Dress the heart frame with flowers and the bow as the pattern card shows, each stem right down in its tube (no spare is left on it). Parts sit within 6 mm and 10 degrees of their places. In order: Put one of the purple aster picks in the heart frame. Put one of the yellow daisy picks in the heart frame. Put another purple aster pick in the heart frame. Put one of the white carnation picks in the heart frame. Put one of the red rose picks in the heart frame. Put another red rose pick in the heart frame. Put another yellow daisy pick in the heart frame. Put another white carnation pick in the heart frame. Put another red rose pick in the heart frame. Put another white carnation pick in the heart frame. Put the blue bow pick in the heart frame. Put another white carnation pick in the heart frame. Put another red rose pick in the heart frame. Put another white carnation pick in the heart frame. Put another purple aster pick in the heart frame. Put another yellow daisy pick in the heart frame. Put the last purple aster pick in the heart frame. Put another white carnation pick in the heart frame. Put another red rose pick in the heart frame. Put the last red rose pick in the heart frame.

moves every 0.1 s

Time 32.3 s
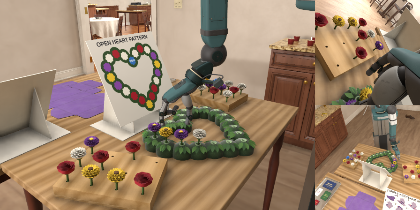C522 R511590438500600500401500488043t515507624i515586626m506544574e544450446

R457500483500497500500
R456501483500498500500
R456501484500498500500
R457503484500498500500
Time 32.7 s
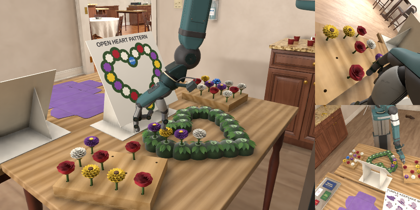C522 R491591431501600500401501484043t515508624i515586626m506544574e544453443

R461506485500498501500
R472507489
R484507493
R493504497
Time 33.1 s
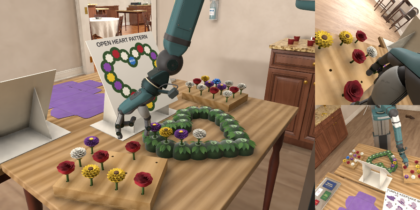C522 R481594426500600500402500483043t515508624i515586626m506544574e543461441

hold
R500500500500500500500
hold
hold
R500509500t500504500i500497500
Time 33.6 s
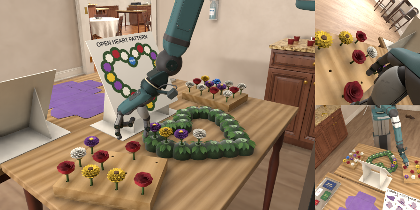C522 R480595426500600500402500483042t515508624i515586626m506544574e543461441

R500518501
R499520501500500501500t500504500i500497500
R499516500t500504500i500497500
R500510500i500497500
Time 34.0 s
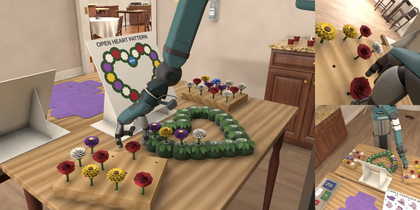C522 R480602426500600500402500483035t515513624i515582626m506544574e544469441

R501506500t500503500i500496500
Rt500503500i500495500
Rt500504500i500495500
Rt500504500i500494500
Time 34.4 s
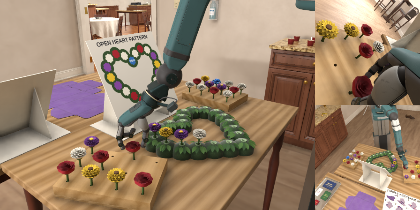C522 R480603426500600500402500483029t515517624i515576626m506544574e544471441

R500499500t500504500i500494500
R500497500t501500500i500497499
R500493500t501505499i501494498m500500499
R500478500t501506499m500500497
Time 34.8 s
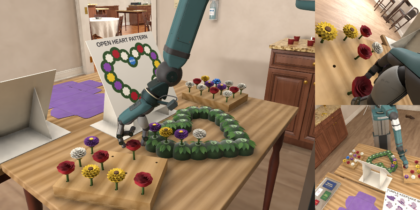C522 R480601426500600500402500483027t515517624i516573625m507544573e544469441

R503463501t500507499
R514458505i500495500m500500497
R526462509500501499500m500500497
R537469512m500500497
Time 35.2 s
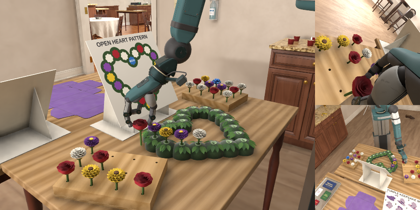C522 R488584429499600500401499483027t515518624i515574625m507544569e544451442

R545477515500501499500
R549485516500502499500m500500497
R550491517500502499500
R551495517500502499500
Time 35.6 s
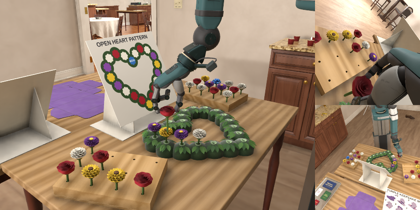C522 R509577436499600500401499486027t515518624i515574626m507544566e547438444

R552498517500503500500
R552500517500503500500
R552502517500503499500
R550504517500503499500
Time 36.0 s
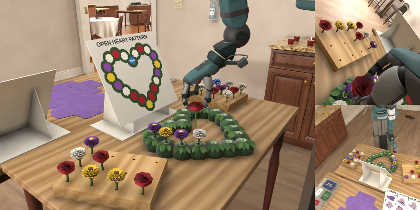C522 R532577443499600500400499491027t515518624i515574626m507544566e547437448

R546507516500503499500
R537520512500503500500
R527532509500502500500
R515532506
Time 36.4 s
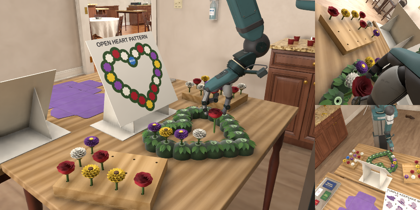C522 R546587448500600500400500494026t515518624i515574626m507544566e543450451

R507524503
R503513501
hold
hold
hold
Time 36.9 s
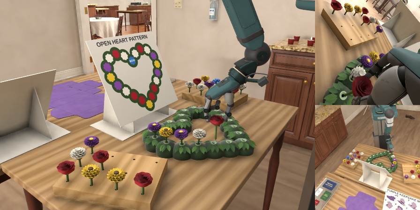C522 R547592448499600500400499494026t515518624i515574626m507544566e542458451

R497504501500501499500
R496509501
R497516500
R499521500
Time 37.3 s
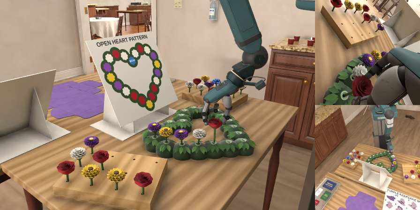C522 R546596448500600500400500495026t515518624i515574626m507544566e542461452

R500520500
R500516500
R500510500
hold
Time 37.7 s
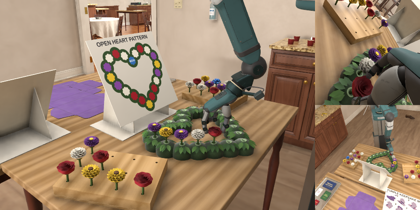C522 R546603448500600500400500495026t515517624i515572625m507544566e542468452

hold
Rt500504500i501497500
Rt500502500i500499500
R500500500t500499500i500501500
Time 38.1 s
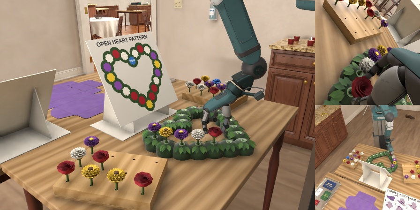C522 R546603448500600500400500495028t515516625i515572625m507544566e542468452

R501497500t500497500i500504500
R503489500t500495500i500506500
R504481499t500490500i500514500m500499504
R498478494500498500500t500494500i500511500m500500506
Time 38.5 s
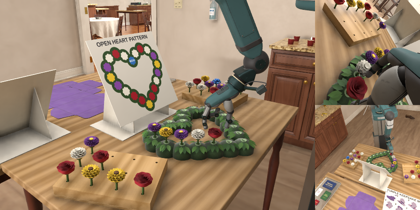C522 R547597448500600500400500495040t515508625i515583626m507543568e542464452

R488479487500495500500i500506500m500500506
R477484476500493500500m500500504
R470489468500491500500
R466493463500491500500
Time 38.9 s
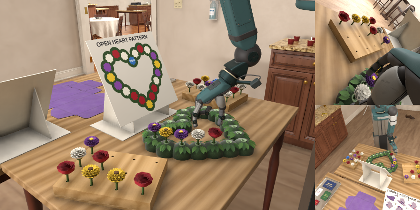C522 R537591437500600500401500483043t515507624i515586626m507543573e544453443

R465495462500491500500m500500501
R466497462500492500500
R466499463500493500500
R466500462500493500500
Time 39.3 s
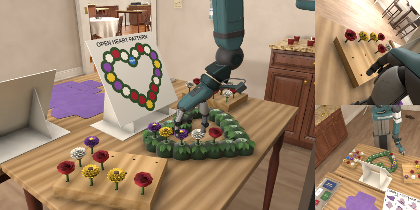C522 R521590421500600500404500471043t515507624i515586626m507543574e546449433

R466499462500494500500
R466499463499495500500
R466500463499495500500
R466501463500495500500
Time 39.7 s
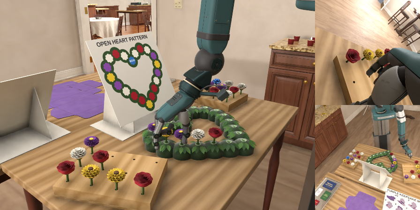C522 R506590405501600500407501464043t515507624i515586626m507543574e549451426

R466501463500495501500
R467503463499496501500
R469505466499497500500
R477507475500498500500
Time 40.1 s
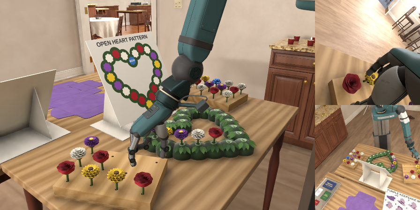C522 R492592389501600500409501459043t515507624i515586626m507543574e550458421

R486508485500498501500
R494505493
hold
hold
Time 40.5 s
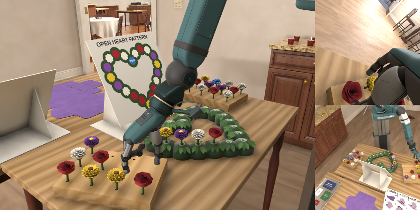C522 R490594387500600500410500457043t515507624i515586626m507543574e550463420

R500500500
R500502500t500504500i500496500
R501510500
R501517500i500496500
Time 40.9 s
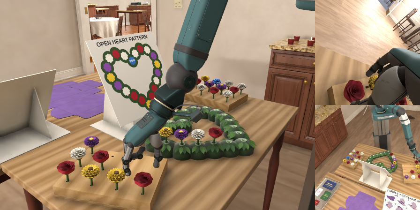C522 R490597387500600500410500457038t515510625i515583626m507543574e550465420

R500519500t500503500i500496500
R500516500t500503500i500496500
R500511500t500503500i500495500
R500505500t500504500i500495500
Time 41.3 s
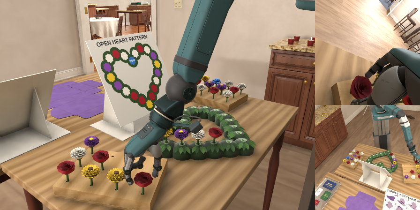C522 R490603387500600500410500457032t515514624i515578626m507543574e551472420

Ri500494500
R500500500t500504500i500494500
Rt500504500i500494500
Rt501501500i501497500
R500498500t501505499i501494498m500500498
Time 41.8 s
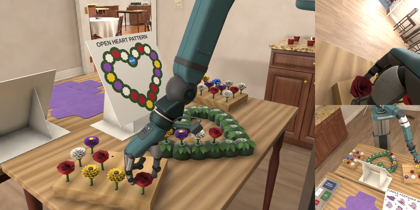C522 R490603387500600500410500457027t515516625i515573626m507543574e551472420

R500493500t501506499m500500497
R501480500t500508499i500493499m500500497
R503470502m500500497
R511472510500501500500m500500497
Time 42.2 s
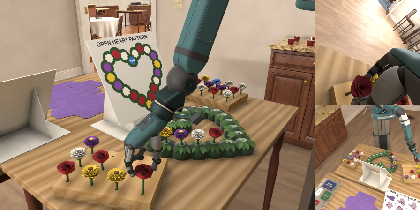C522 R490595387500600500410500457026t515517624i515572626m507543571e550464419

R522479520500502500500m500500497
R531484528500503500500
R537487533500503499500m500500497
R539490536500504499500
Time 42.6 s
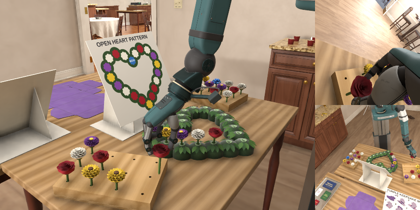C522 R503588398499600499408499461026t515517624i515572626m507543567e550450423

R539491536500504499500
R540491536501504499500
R540492536501504499500
R540493537500505500500
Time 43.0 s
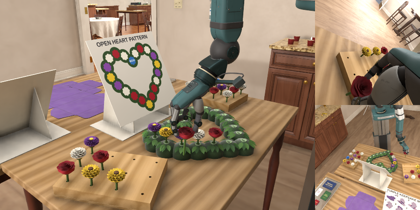C522 R520583413500600500406500467026t515517624i515572626m507543566e550443428

R539493537500506500500
R539493537500506499500
R539493536500507499500
R539493536500508500500
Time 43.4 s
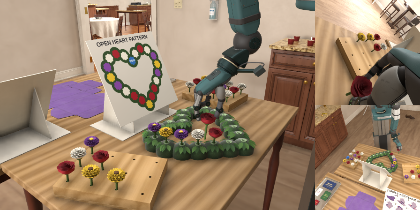C522 R537580429500600499403500476026t515517624i515572626m507543566e548441435

R539494537500508500500
R537498536501509499500
R535505533500509499500
R528519527500509500500
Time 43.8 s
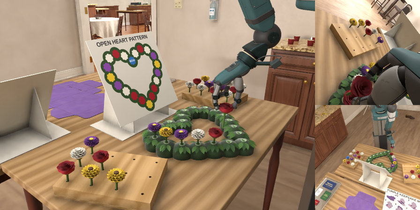C522 R554579444500600499401500489026t515517624i515572626m507543566e544446446

R521531520500507500500
R512531512
R505523506501501500500
R502512502
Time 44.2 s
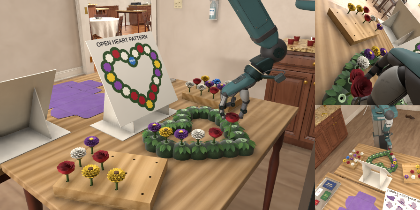C522 R560591449500600500400500496026t515517624i515572626m507543566e542463452

R501504501
hold
hold
R500504500
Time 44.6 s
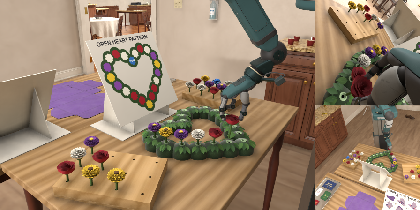C522 R560592449500600500400500496026t515517624i515572626m507543566e542464452

R501510500
R500516500
R500521500t499506499m500501500
R499520500
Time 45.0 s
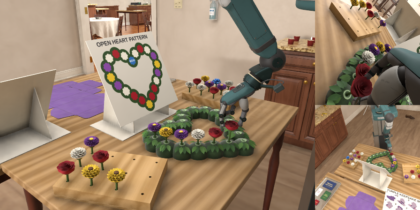C522 R560599449500600500400500496026t515517624i515572626m507544566e543471452

R499516500
R500509500
R500503500
hold
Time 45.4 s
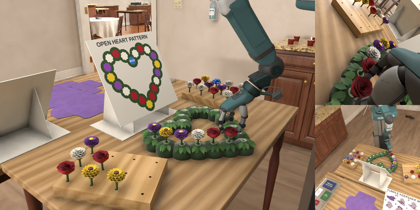C522 R560603449500600500400500496027t514516624i515572626m507544566e543475452

hold
R500500500t500505500i501494499
Rt500502500i500498500
Rt500499500i500501500
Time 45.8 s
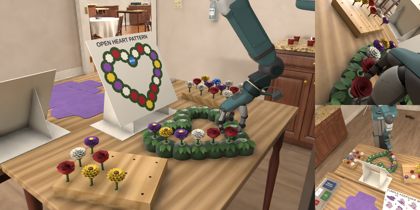C522 R560603449500600500400500496028t514516624i515572626m507544566e543475452

R501497500t500497500i500503500
R503489500t500495500i500505500
R504481500t501489500i500514500m500499504
R498478496500499499500t501494500i500512500m500500506
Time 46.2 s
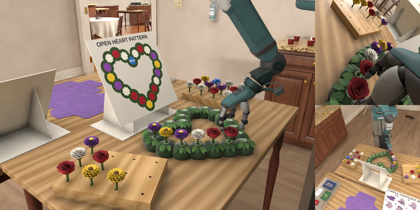C522 R561600449500600500400500496034t514512624i515576626m507544566e543471452

R487479490500497499500t501498500i500507499m500500506
R473484482500494500500m500500504
R463488476500492500500m500500503
R459492472500492500500
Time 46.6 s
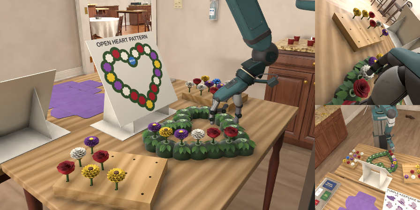C522 R550591442500600500401500487043t515507624i515586625m507544573e543458445

R458496472500493500500
R458498472500494500500
R458498471500495500500
R458499471500495500500
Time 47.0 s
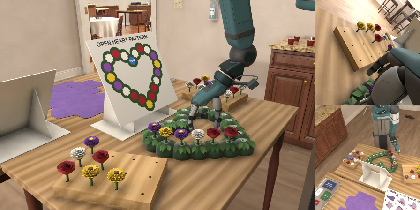C522 R532590430501600500402501478043t515508624i515586625m507544574e545450437

R458499472500495500500
R459500472500496500500
R458500472499497501500
R458499472499497501500
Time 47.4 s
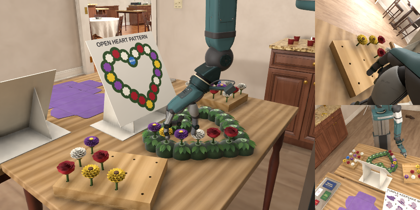C522 R516590420501600500404501472043t515508624i515586625m507544574e547450432

R459499472500497500500
R459499472500497500500
R458499472500497501500
R459500473500497501500
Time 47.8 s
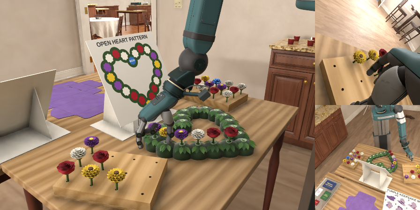C522 R495590406501600500405501467043t515508624i515586625m507544574e547454428

R458501473
R459504473500498500500
R462506475
R472507481499499501500
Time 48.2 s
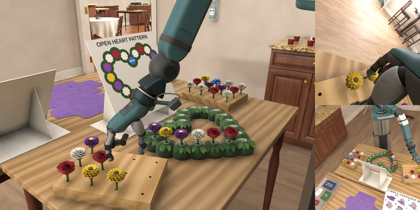C522 R477592394502600500407502464043t515508624i515586625m507544574e548466425

R484507489
R493505495
R498502499
hold
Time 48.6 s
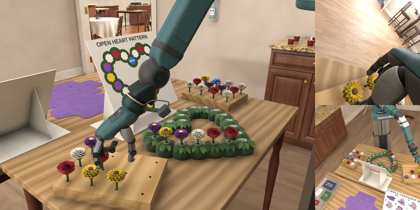C522 R473594391501600500407501464043t515508624i515586625m507544574e549472425

hold
R500509500500499501500t500504500i500494500
R500518500
R500520500t500504500i500494500
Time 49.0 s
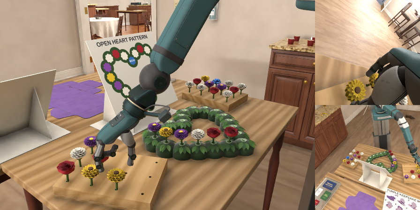C522 R473598391500600500407500463038t515510624i515582625m507544574e549477425

R500516500t500504500i500495500
R500510500i500495500
R500505500t500503500i500495500
Rt500504500i500495500
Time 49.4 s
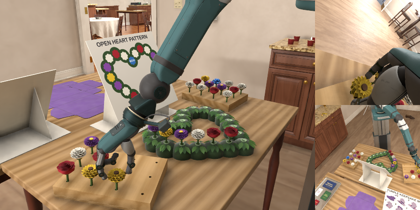C522 R473603391500600500407500463031t515514624i515576625m507544574e550483425

Rt500504500i500496500
Rt500504500i500496500
Rt501503500i501497500
R500498501t501505499i501495499m500500497
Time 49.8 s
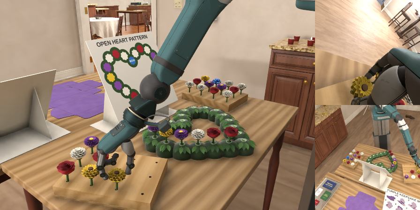C522 R472603391500600500407500463028t515516625i515573625m507544574e550483426

R500493501
R500481500t500506499i501493499m500500497
R503470501m500500497
R513471508m500500497
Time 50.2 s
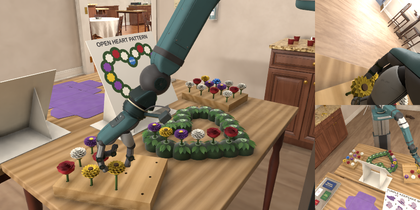C522 R473596391499600500407499463027t515516624i515573625m507544570e549473425

R525479516i500494499m500500497
R536486522500501499500
R543489526500502499500m500500497
R545491528500502499500
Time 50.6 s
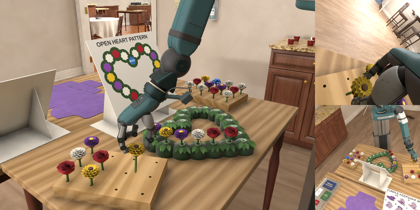C522 R487588400499600500406499465027t515516624i515572625m507544567e548456426

R545492528500502499500
R546494528500502499500
R546495528500502499500
R546494528500503499500
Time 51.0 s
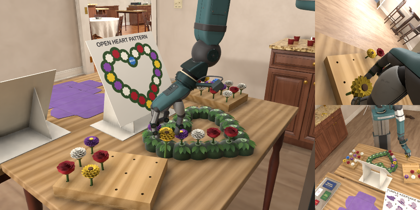C522 R508585412499600500405499468027t515516624i515572625m507544565e548445430

R545494528500503499500
R546495529500503499500
R546494529500503500500
R546494529500504500500
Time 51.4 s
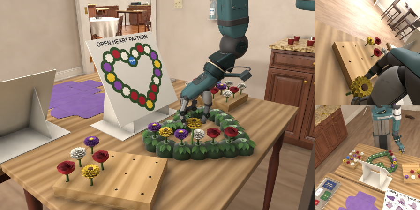C522 R528582424499600500404499473027t515516624i515572625m507544565e548441434

R546495528500504499500
R546495529500505499500
R546495529500506499500
R546496529500507500500
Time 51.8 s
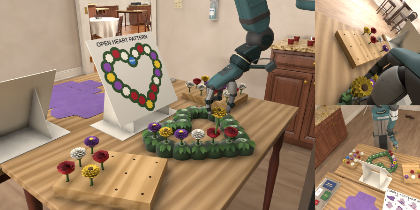C522 R548579436500600500402500481027t515516624i515572625m507544565e546443440

R545497529500507500500
R544500527500508499500
R540506525500509499500
R532520521500508500500
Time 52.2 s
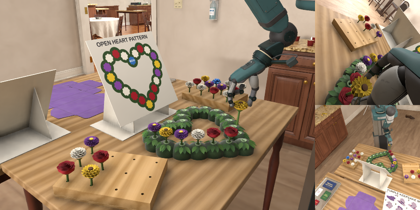C522 R567579448500600500400500493027t515516624i515572625m507544565e543455450

R524532516501506500500
R514531509501504500500
R506523504500502500500
R502512502
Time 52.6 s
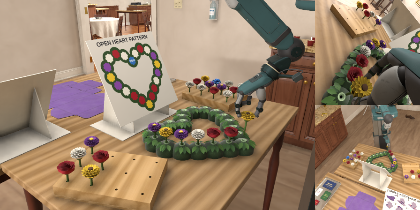C522 R574591452500600500400500499027t515516624i515572625m507544565e543473455

R501504501
hold
hold
R500504498
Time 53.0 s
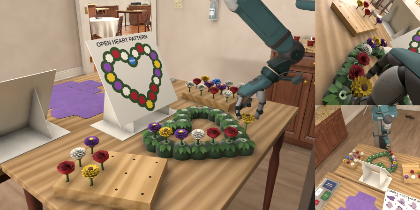C522 R574592452500600500400500499027t515516624i515572625m507544565e543474456

R500510497500499500500
R499517498
R499521499
R499520500
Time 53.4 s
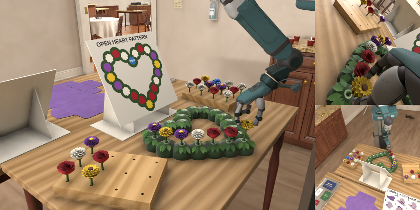C522 R574597451500600500400500498027t515516624i515572625m507544565e544480454

R499516500
R499509500
hold
hold
